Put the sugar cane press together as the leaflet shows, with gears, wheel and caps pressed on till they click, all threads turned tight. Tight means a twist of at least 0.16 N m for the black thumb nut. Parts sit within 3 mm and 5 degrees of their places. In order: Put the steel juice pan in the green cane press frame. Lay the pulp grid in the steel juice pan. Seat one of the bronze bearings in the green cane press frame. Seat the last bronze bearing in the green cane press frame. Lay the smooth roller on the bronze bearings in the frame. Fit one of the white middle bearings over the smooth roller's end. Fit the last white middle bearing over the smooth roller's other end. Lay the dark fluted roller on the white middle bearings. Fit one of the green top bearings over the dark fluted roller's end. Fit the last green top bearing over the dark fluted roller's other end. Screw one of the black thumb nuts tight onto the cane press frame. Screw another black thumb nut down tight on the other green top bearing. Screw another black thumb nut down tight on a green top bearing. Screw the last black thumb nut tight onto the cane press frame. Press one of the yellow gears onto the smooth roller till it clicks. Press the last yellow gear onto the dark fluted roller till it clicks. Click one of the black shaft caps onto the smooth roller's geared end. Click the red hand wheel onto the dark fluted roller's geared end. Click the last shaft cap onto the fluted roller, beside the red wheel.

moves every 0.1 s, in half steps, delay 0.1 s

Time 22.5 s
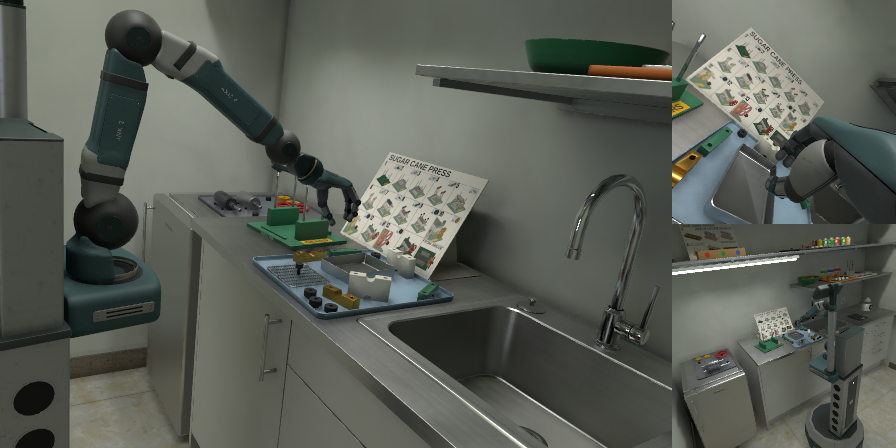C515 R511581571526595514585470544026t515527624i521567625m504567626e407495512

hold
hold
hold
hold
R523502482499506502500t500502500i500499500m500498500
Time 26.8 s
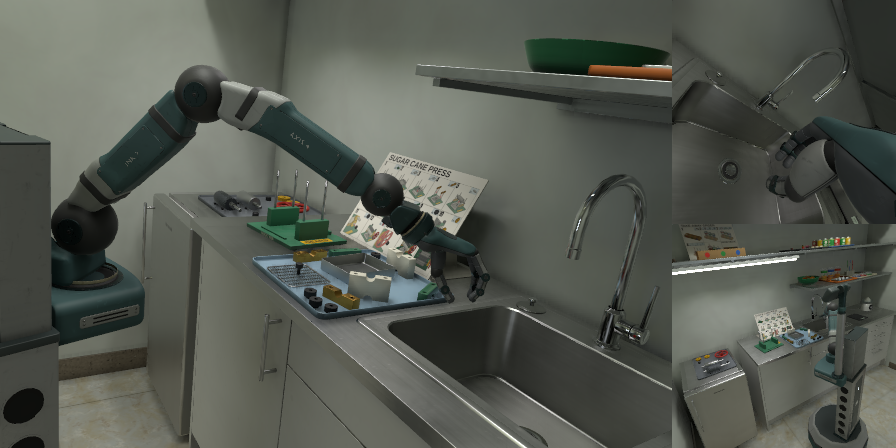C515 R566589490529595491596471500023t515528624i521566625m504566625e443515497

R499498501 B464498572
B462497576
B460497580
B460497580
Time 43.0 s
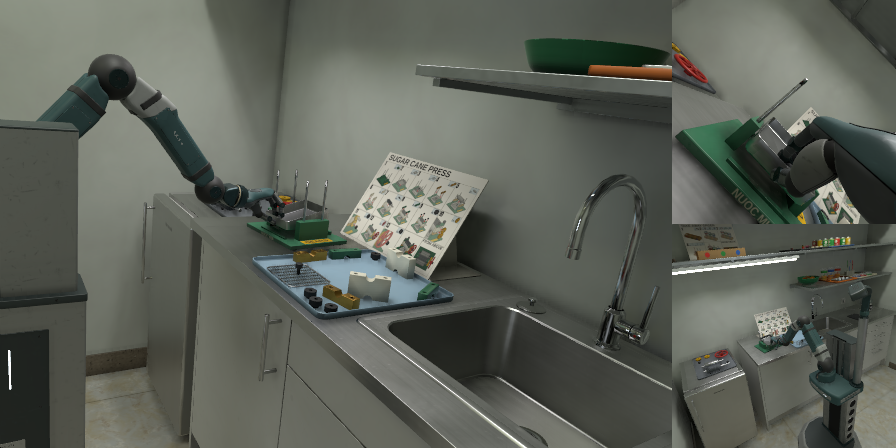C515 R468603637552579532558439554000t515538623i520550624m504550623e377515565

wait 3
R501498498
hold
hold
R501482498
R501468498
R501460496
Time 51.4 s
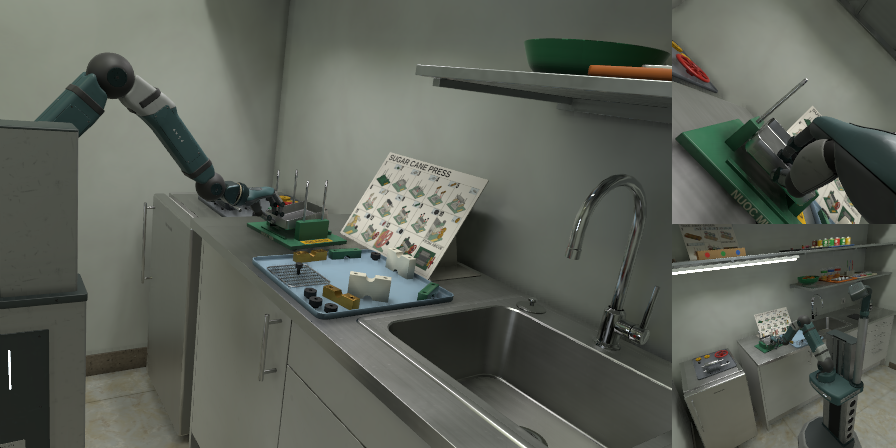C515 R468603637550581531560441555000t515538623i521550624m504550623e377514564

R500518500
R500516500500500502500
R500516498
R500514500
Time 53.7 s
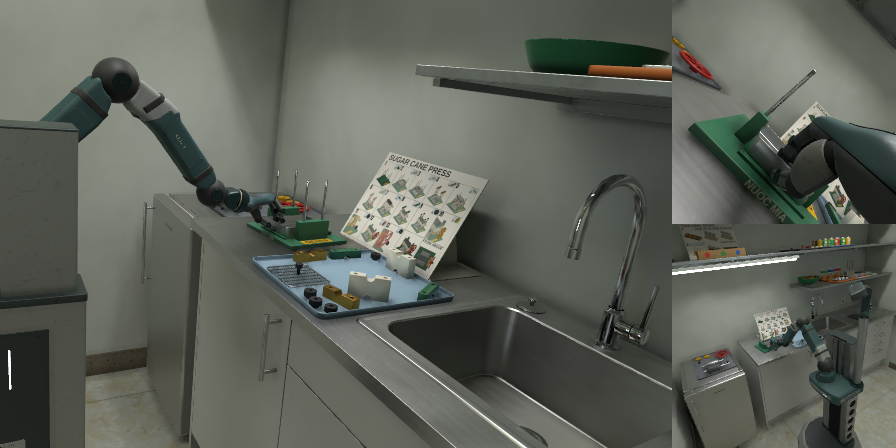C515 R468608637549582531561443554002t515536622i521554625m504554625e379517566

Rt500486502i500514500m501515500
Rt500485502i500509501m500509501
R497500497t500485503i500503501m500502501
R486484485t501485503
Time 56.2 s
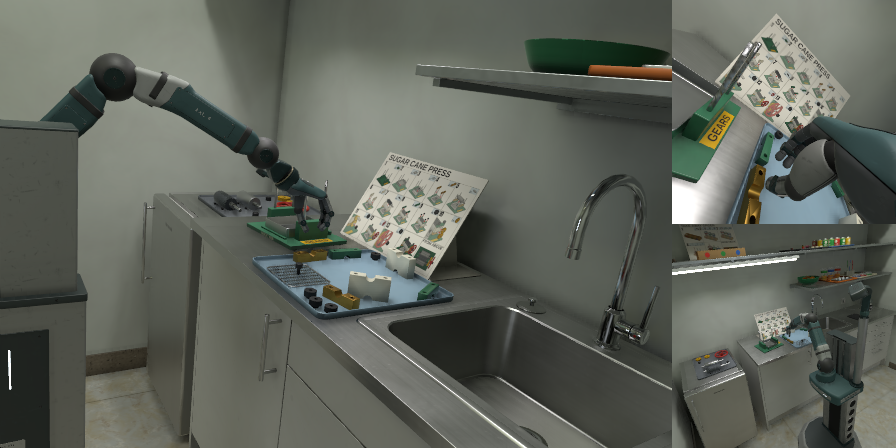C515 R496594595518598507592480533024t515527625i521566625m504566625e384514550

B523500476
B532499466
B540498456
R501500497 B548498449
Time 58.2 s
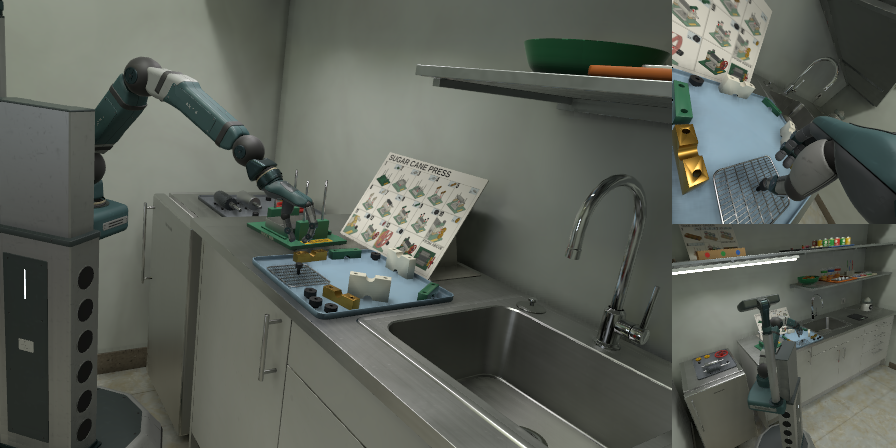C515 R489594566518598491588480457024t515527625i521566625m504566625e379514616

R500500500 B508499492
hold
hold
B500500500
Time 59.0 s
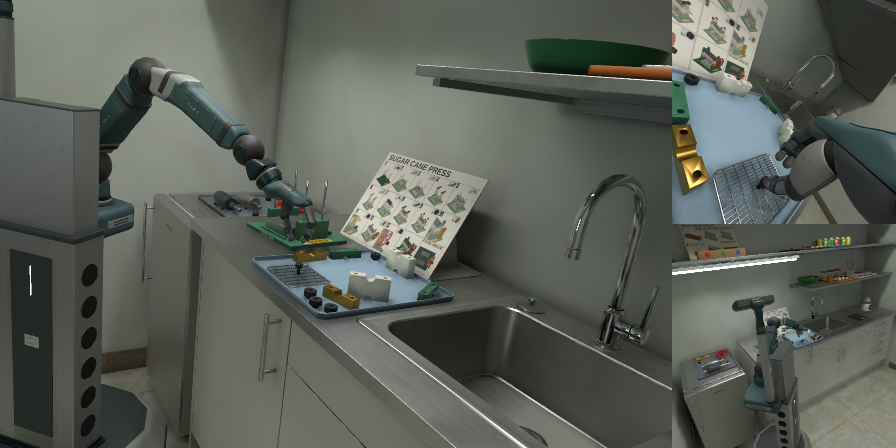C515 R488594567517598491587480455024t515527625i521566625m504566625e380514619

R500500500 E393520
E405517
E436512
hold
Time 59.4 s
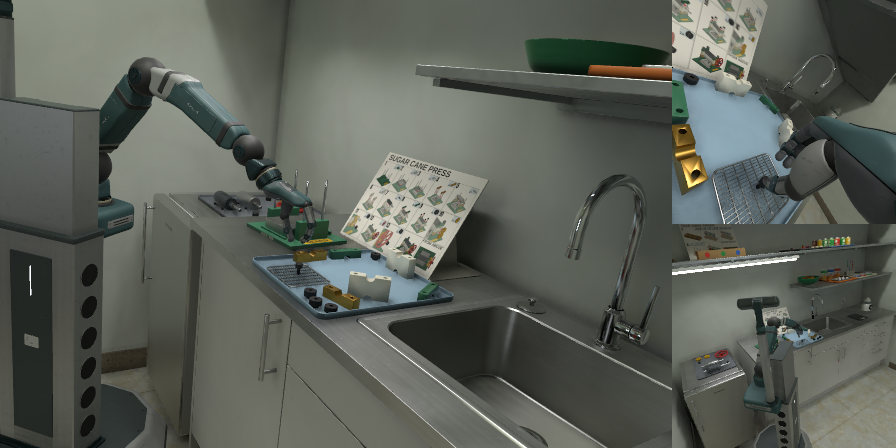C515 R488594566517598491587480455024t515527625i521566625m504566625e380514619

hold
hold
hold
hold
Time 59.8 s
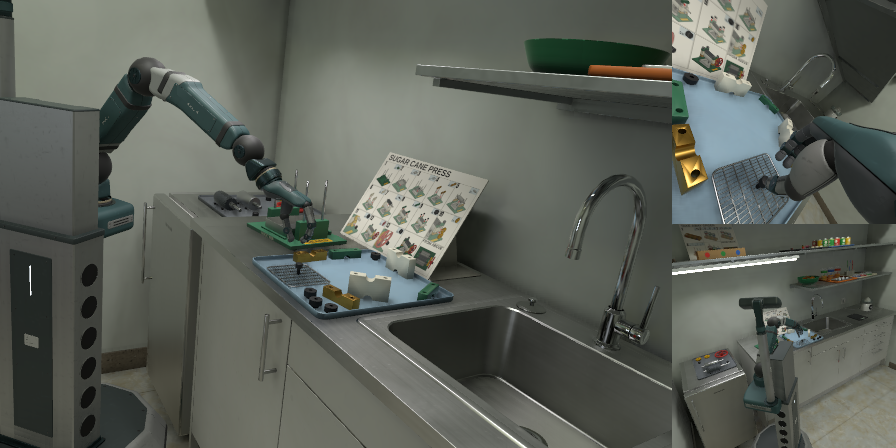C515 R488594566517598491587480455024t515527625i521566625m504566625e380514619

hold
Rt500497499i500503500m500503500
Rt500490499i500510500m500510500
Rm500510500
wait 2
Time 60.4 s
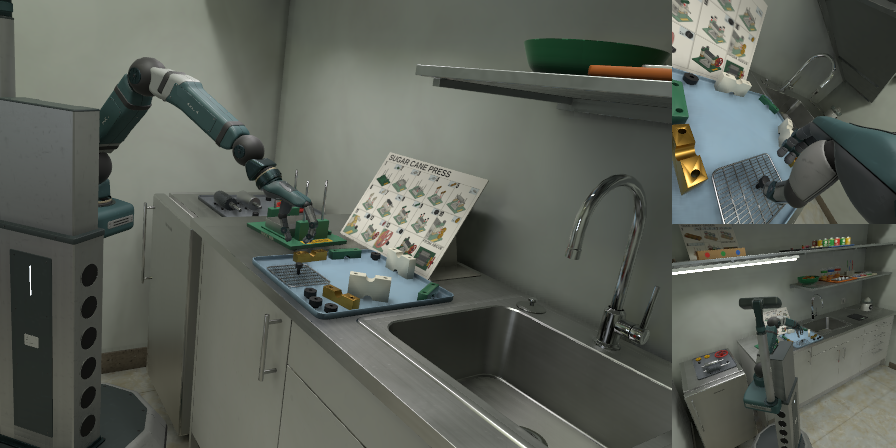C515 R488594566517598491587480455041t515519624i521575625m504575625e380514619

hold
hold
R501514494
R505530485500502500500
R508538483
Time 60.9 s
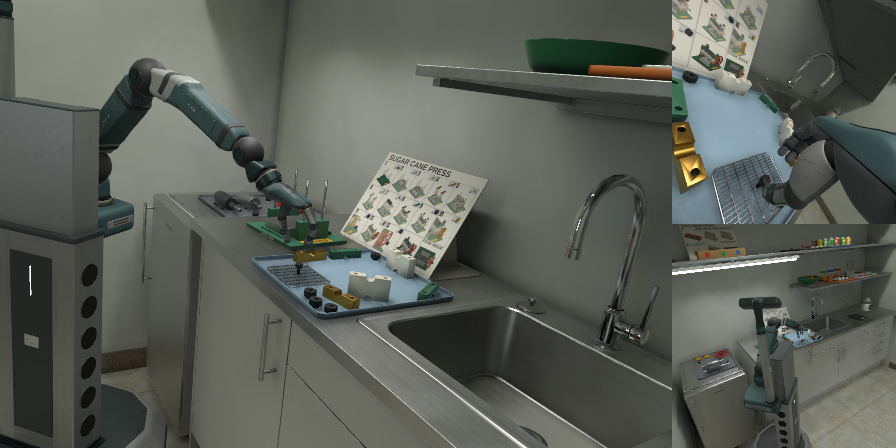C515 R488596565517598491587480454044t515517624i521576625m504576625e380515618

R507538485
R505536489
R505536491
R505530493500502498500
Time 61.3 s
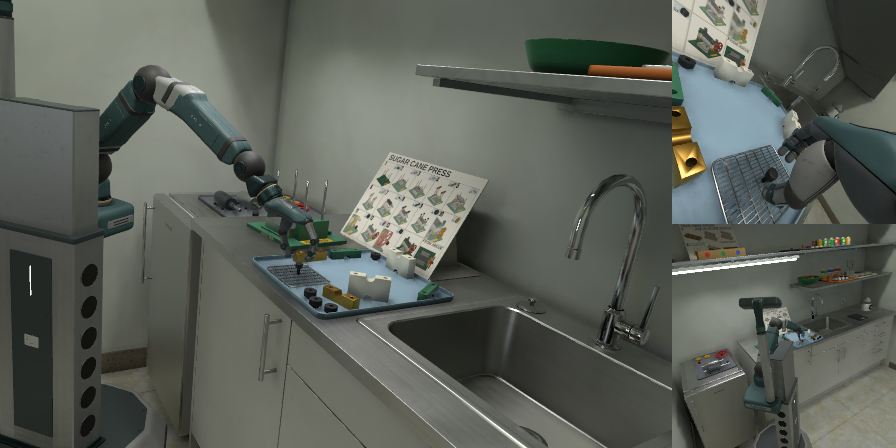C515 R490604563517598491586481454044t515517624i521576625m504576625e384519616

R504526496
R502516498500500500500
hold
hold
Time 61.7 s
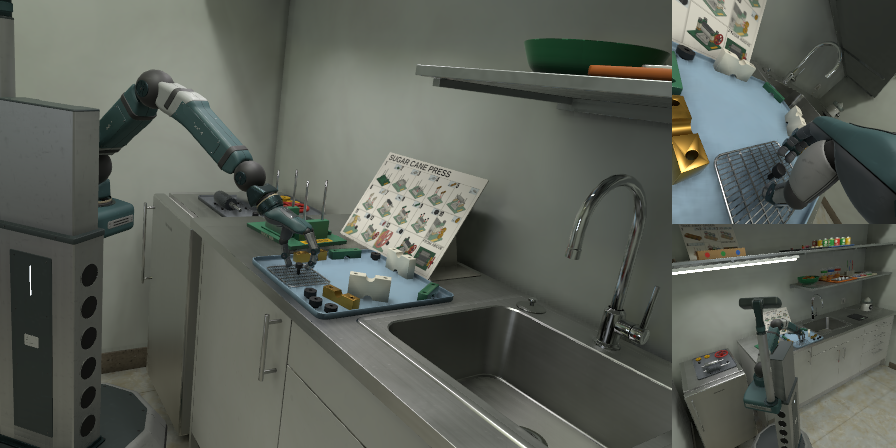C515 R491609562517598491586480453044t515517624i521576625m504576625e386521614

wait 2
Rt500509501i500491500m500490500
Rt500512501i500488500m500488500
Rt500512500i500488500m500487500
Rt500512500i500488500m500489500
Rt501504499i500498499m500498499
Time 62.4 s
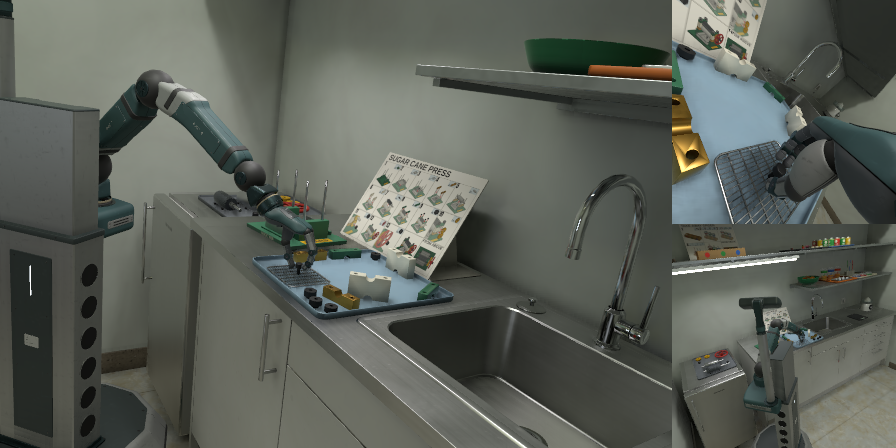C515 R491609562517598491586480453023t515527625i521565625m504565626e386521614

Rt500501500i500498500m500497500
Rt501503499i500497499m500497499
Rt501510497i500492498m500494498
Rt501516495i499489497m500494498
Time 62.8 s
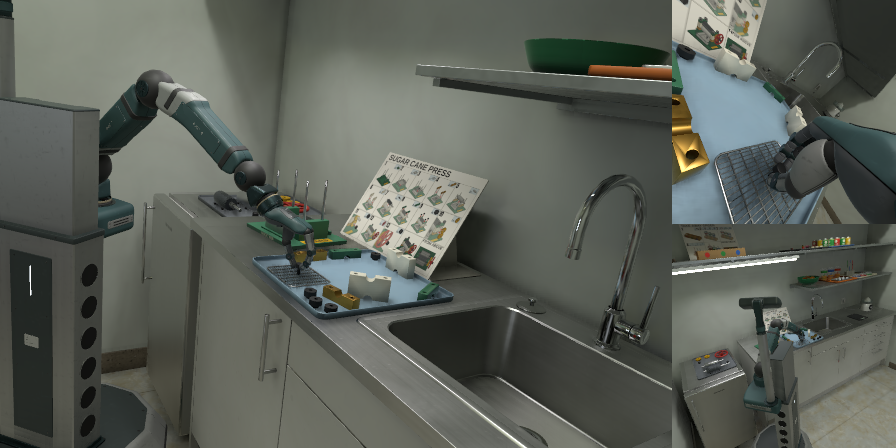C515 R491609562517598491586480453014t515532624i521561625m504560626e386521614

Rt501515495
Rt501512496i499493497
Rt501511497i500493498m501496498
R500494500
R500482500
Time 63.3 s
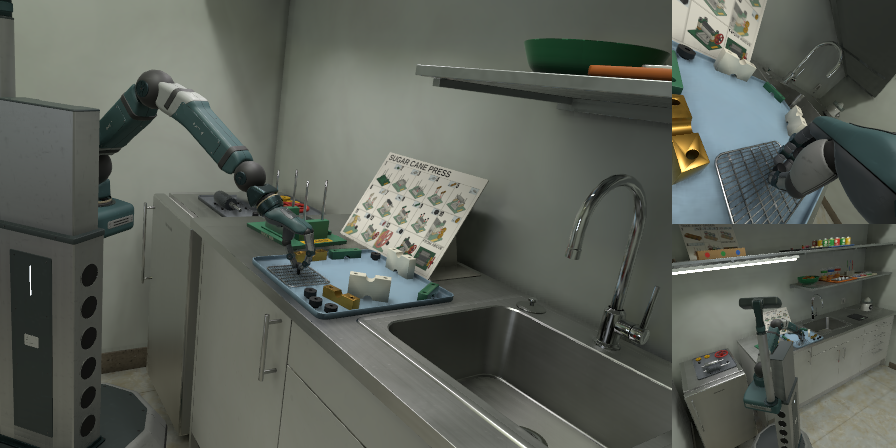C515 R491609562517598491586480453010t515534624i521558625m504559625e386521614

R498464502
R494446505
R486436516t501512496
R466446538500498500500t501514495i499492497m500495498
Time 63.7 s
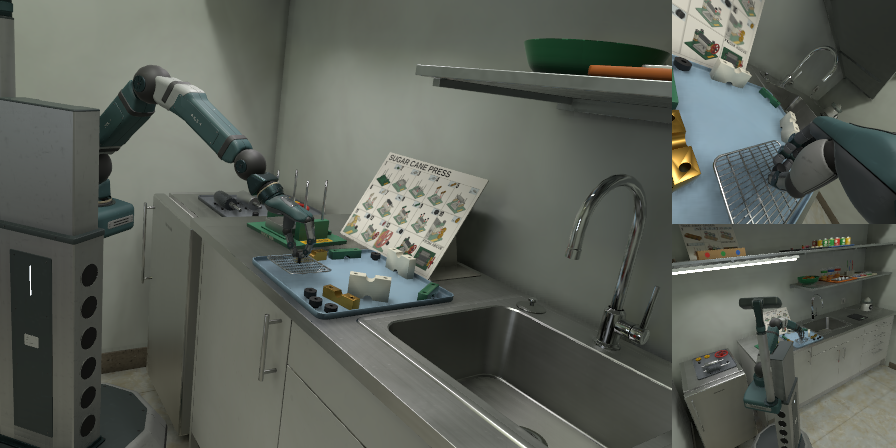C515 R490600563518598491586480453010t515533624i521558625m504559625e384519616

R447460554500496500500t502516495i499491497m500494498
R440468560500496500500t502516494i499490496
R442476558500496502500
R449482549500496502500
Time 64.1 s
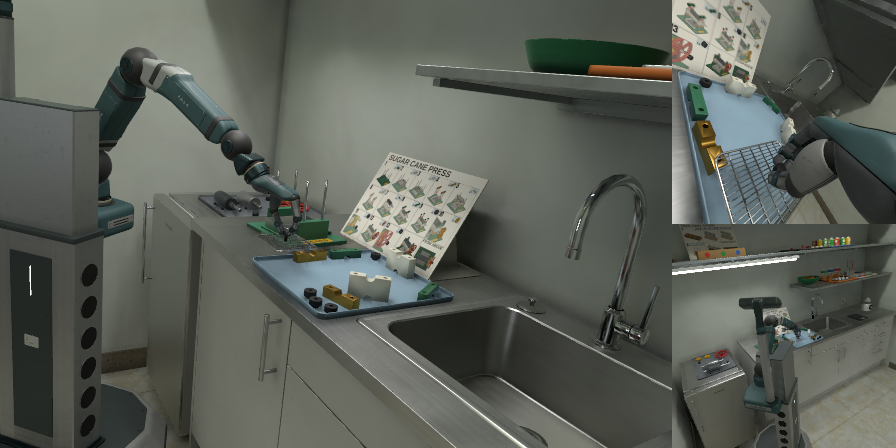C515 R479592574518598491587479456009t515534624i521558625m504559625e373509623

R458486540500496502500
R469490531
R480492520
R491496509
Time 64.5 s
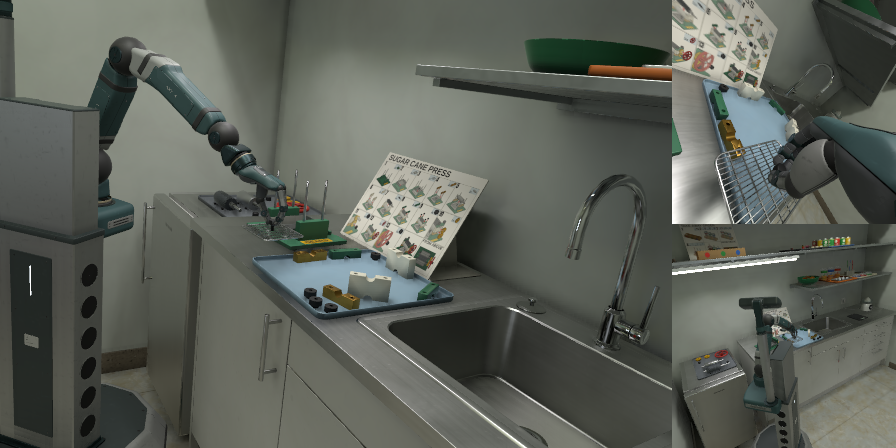C515 R471589581518598491588480458008t516535623i521557625m504559625e364503628

hold
R500500502500500500500
hold
R500498500
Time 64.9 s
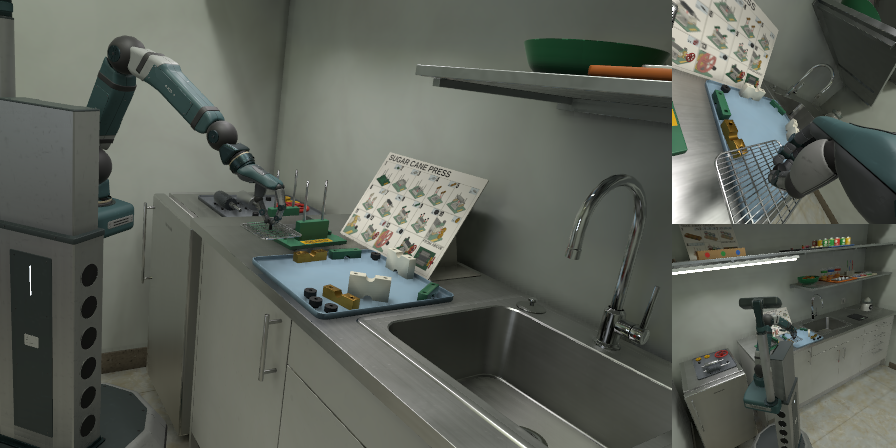C515 R470589582518598491588480458008t516535623i521557625m504559625e362503629

Rt500515495
hold
hold
B499500501
Rm501493497 B496500504
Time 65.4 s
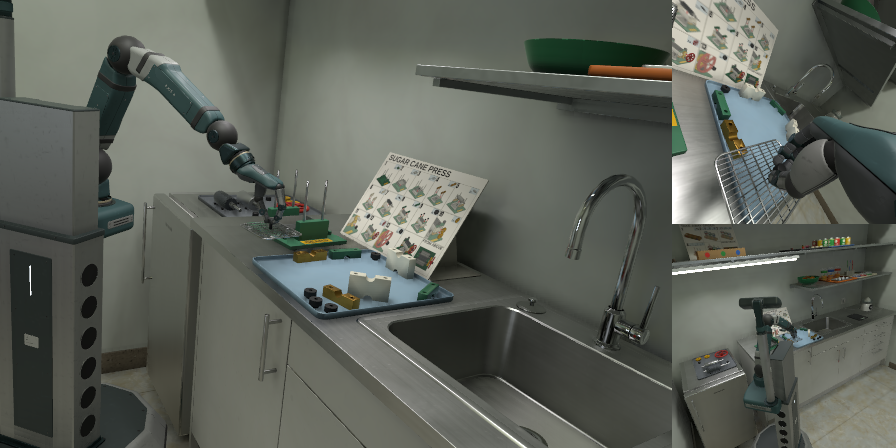C515 R470589582518598491588480458008t515534624i521557625m504559626e362503629

B491500510
B485500517
B479500523
R500500500 B474499529
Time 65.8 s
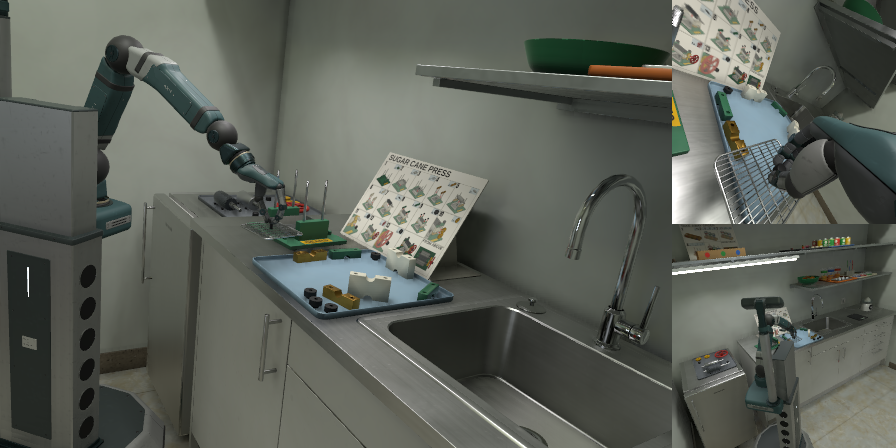C515 R470589583518598492590480460009t515534624i521557625m504559626e361503627

B468499536
R500500502 B463499540
B458498545
B454498552
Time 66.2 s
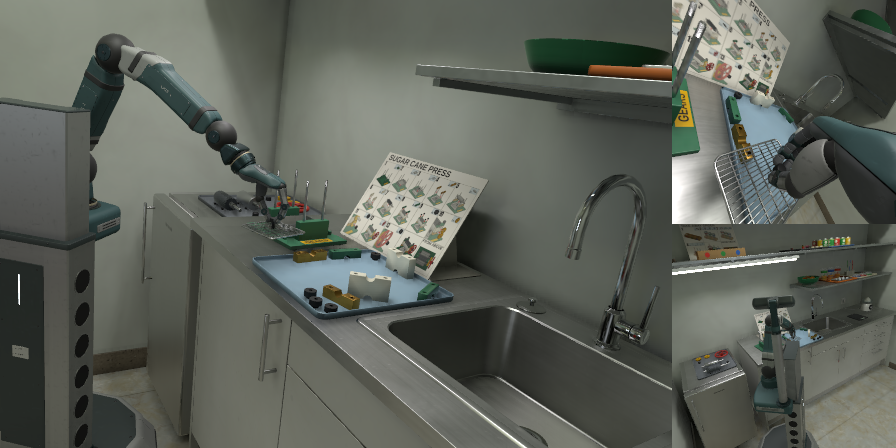C515 R471589585519598494593480470009t515534624i521557625m504559626e358503617

B449497556
B445497561
R500498500 B442496565
B438496569
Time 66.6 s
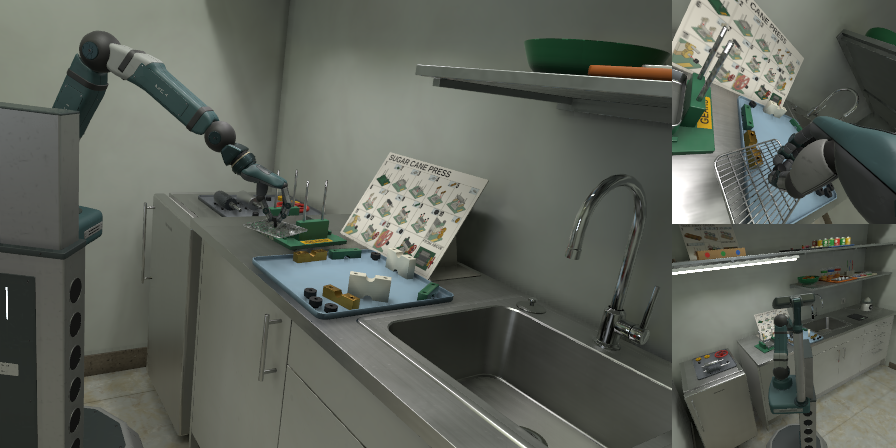C515 R472589588520598497597480486009t515534624i521557625m504559626e355503601

B435496571
B432495574
B431495578
B428494579
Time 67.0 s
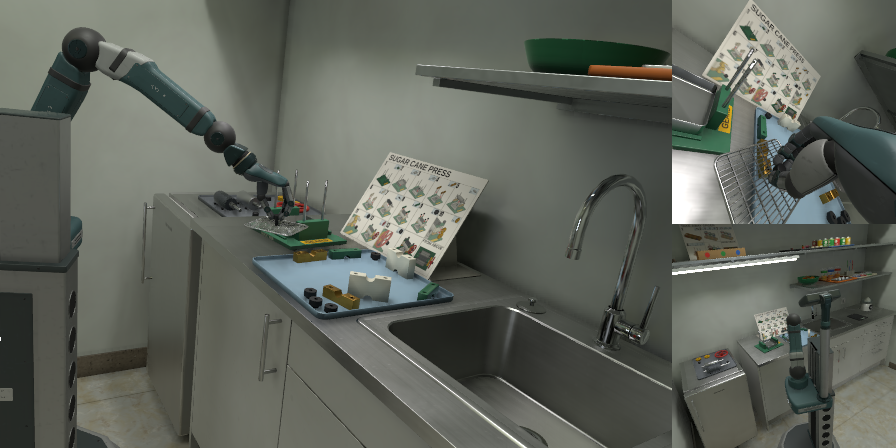C515 R472588593520598502598480507009t515534624i521557625m504559626e355503581

B427494580
B426494581
R501500503 B425494582
B425494583
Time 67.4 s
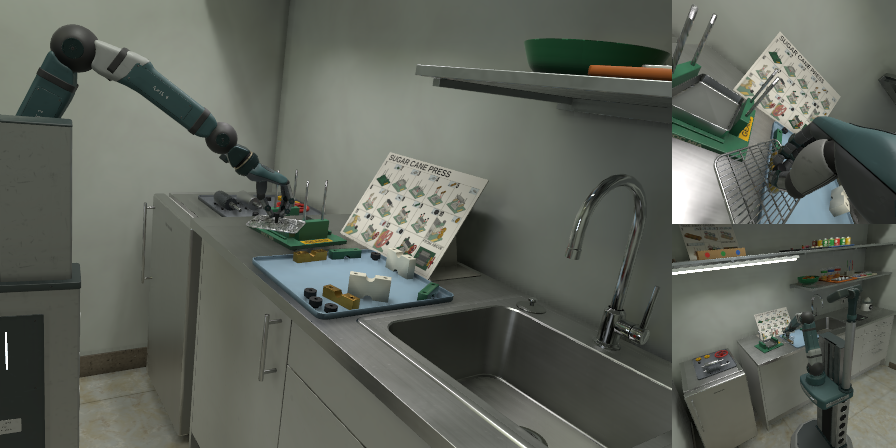C515 R471588598519598506593480530009t515534624i521557625m504559626e361503558

B425494583
R500500500500500500500 B426494582
B427494580
B429494578
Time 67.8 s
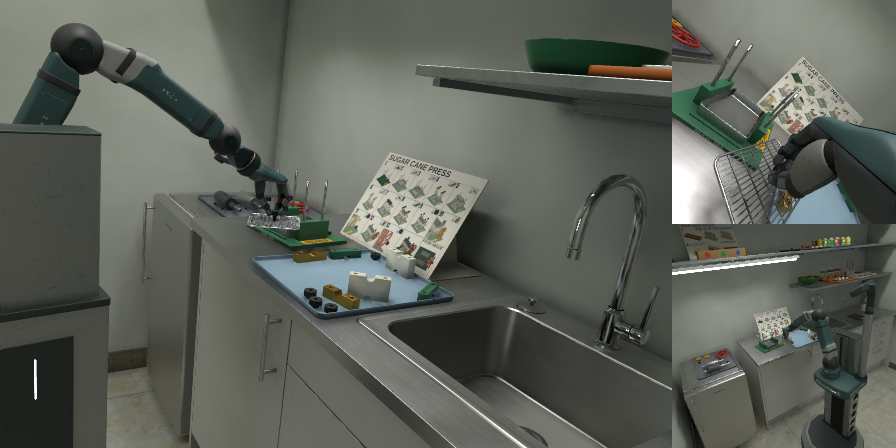C515 R469588602517598511583480553009t515534624i521557625m504559626e372503536

B431494576
R501500502 B433494574
B435495570
B439495565
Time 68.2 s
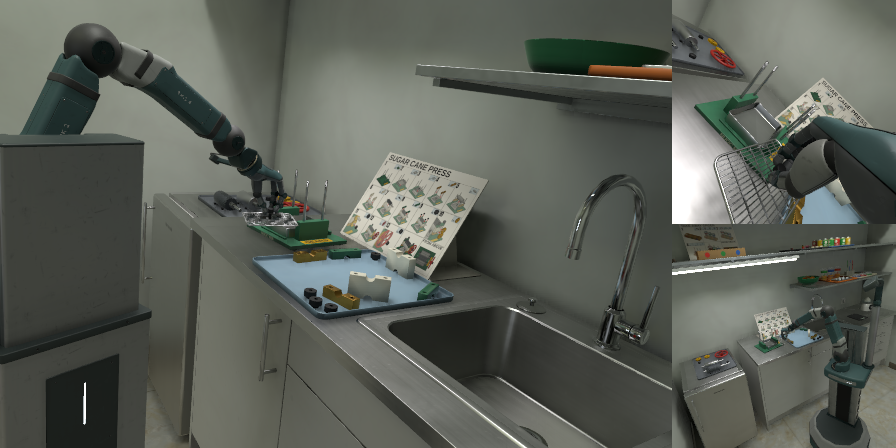C515 R465588607514598515568480571009t515534624i521557625m504559626e387503519

B443496561
B447496556
Rt501515495i499492497m500492496 B450497551
R500500500 B454497546
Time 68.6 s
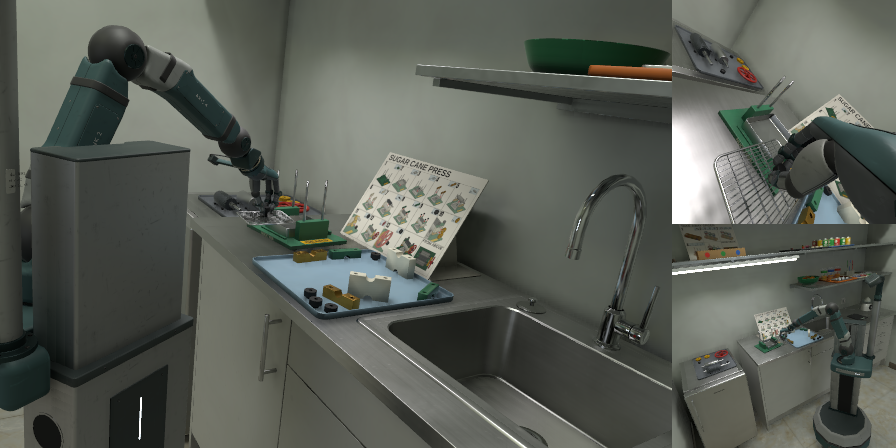C515 R462588609511598517553480583009t515534624i521557625m504559626e403503508

B460498540
B465498535
B470499529
R500500500 B475499523
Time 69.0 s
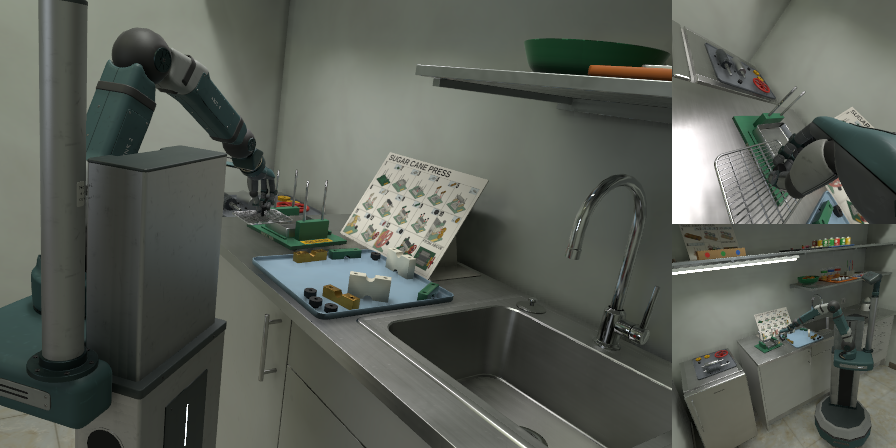C515 R460588611508598518540480589008t515534624i521557625m503558625e415503502

B480499517
R500500500 B486500511
B492500506
hold
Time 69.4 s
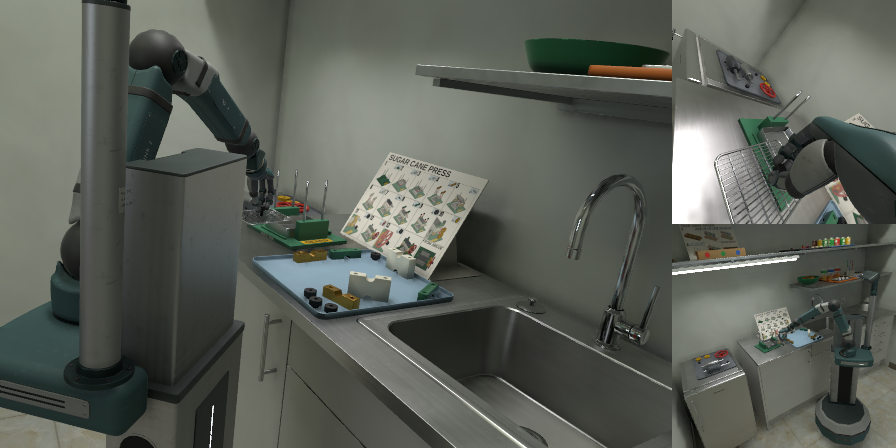C515 R460589611507598519535480592008t515534624i521557625m503558625e422503500

hold
hold
hold
hold
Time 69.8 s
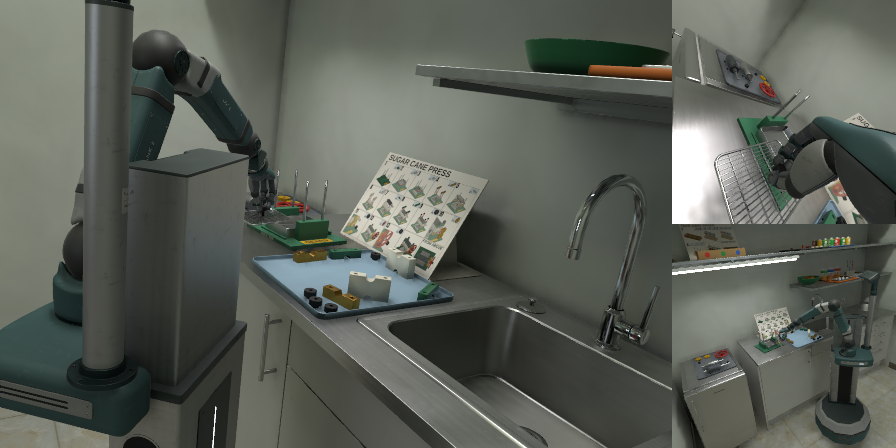C515 R460589611507598519535480592008t515534624i521557625m503558625e422503500

hold
hold
hold
R498498526498500502500
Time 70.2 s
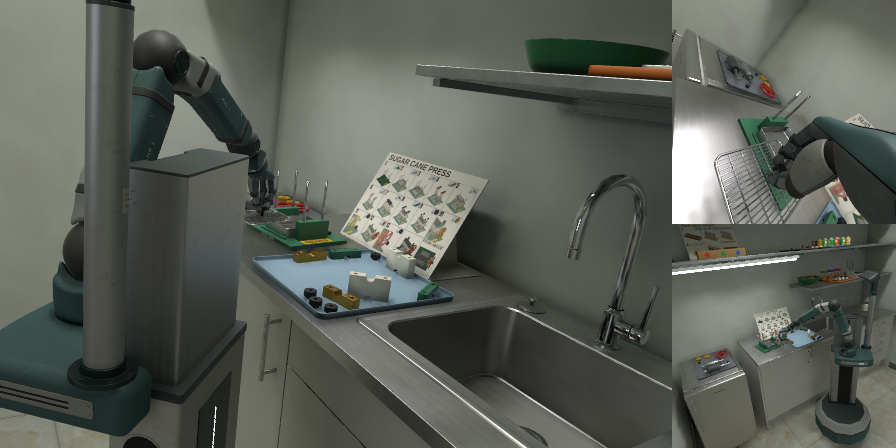C515 R460589611507598519534480592008t515534624i521557625m503558625e422503500

R497496552498500506500
R495496564496500506500
R495494562496500506500
R495494550498500506500
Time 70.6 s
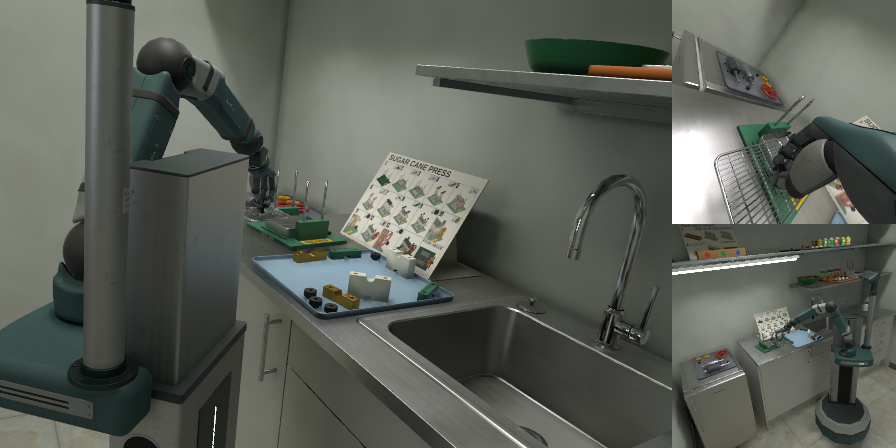C515 R459588620504599517535483592008t515534624i521557625m503558625e424506506

R495498536
R496498518
hold
R500500500
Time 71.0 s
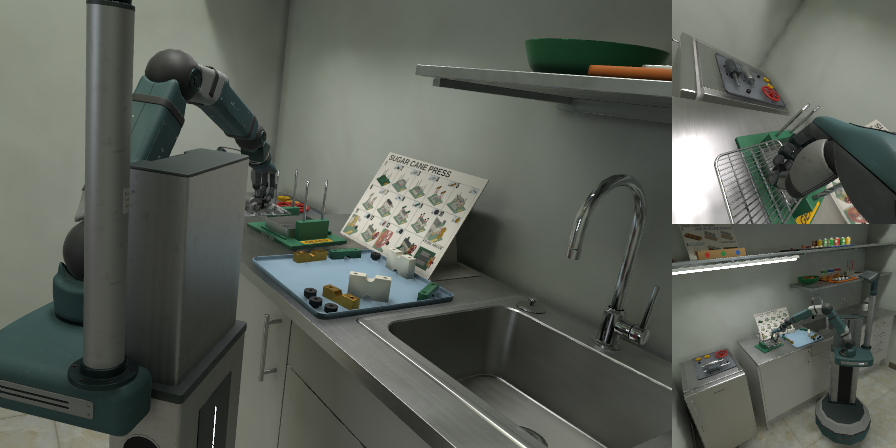C515 R458587628501599516535485592008t515534624i521557625m503558625e425509513

R500500500
Rt500515495
hold
hold
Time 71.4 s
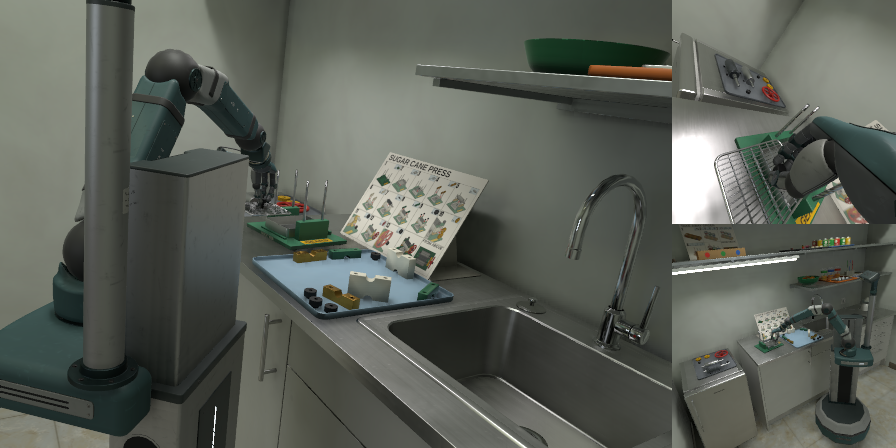C515 R458587628501599516535485592008t515534624i521557625m503558625e425509513

R520502518498502500500
R541504535498502498500
R553506547498502496500
R557504549498502496500
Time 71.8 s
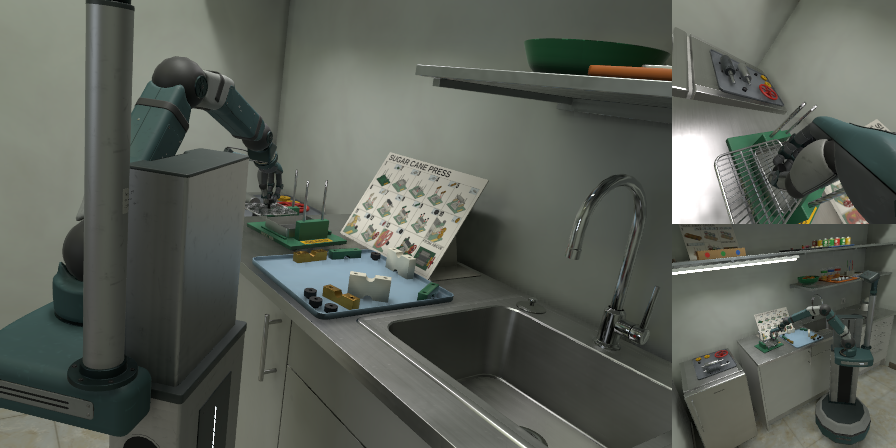C515 R464588633502599515536486592008t515534624i521557625m503558625e427512516

R559504549498502496500
R561506547498502496500
R559510543
R551514535500502498500
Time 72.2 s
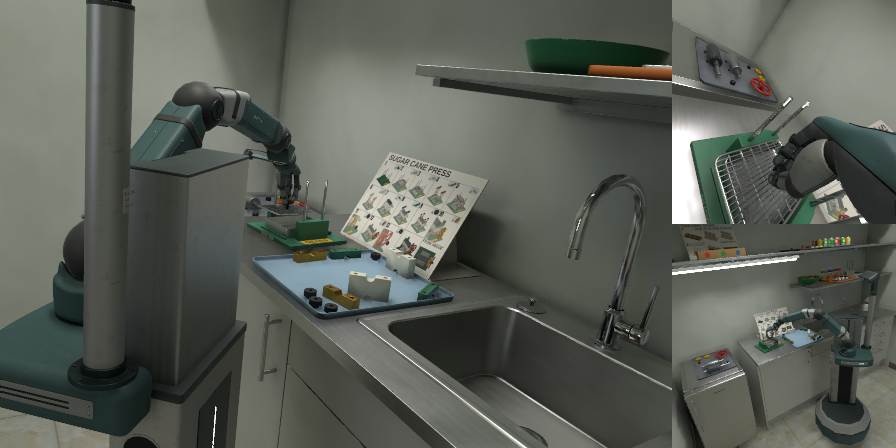C515 R476589643505599512537487592008t515534624i521557625m503558625e434523527

R534520522500502498500
R516524512
R506516504
hold
